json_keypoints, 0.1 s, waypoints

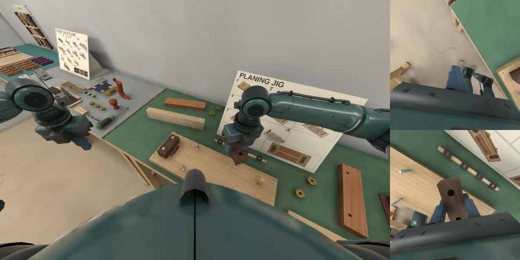R 370 -145 109, 1 1 -100, 27 -96 0, 39. L 366 380 131, 0 1 -100, 18 -98 -1, 0. Base. Head 0 49. Camera 108 0 510, 66 0 -75, 0 -100 0
{"right": {"points": [368.9, -145.9, 228.9, 362.4, -116.6, 108.9, 378.5, -173.7, 108.8]}, "left": {"points": [365.3, 378.0, 250.8, 367.6, 369.8, 130.6, 364.0, 389.5, 130.9]}, "base": [0.0, 0.0, 0.000], "head": [-0.001, 0.851]}

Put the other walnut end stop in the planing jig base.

{"right": {"points": [369.3, -146.0, 228.4, 364.0, -121.6, 108.5, 377.5, -169.1, 108.4]}, "left": {"points": [364.4, 378.2, 250.9, 367.3, 370.0, 130.8, 363.7, 389.7, 131.0]}, "base": [1.1, 9.2, -0.046], "head": [0.005, 0.847]}
